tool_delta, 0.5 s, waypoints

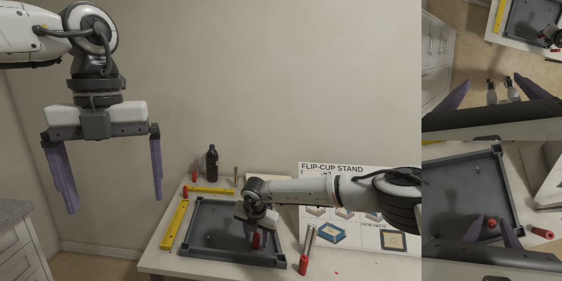R 161 546 513, 16 95 26, 87 0 -50, 49. L -165 205 283, 0 100 0, 97 0 25, 128. Base. Head -15 19. Camera 1387, 0 33 95, 100 0 0

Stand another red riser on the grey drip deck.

R507501479500501501501 L500500500
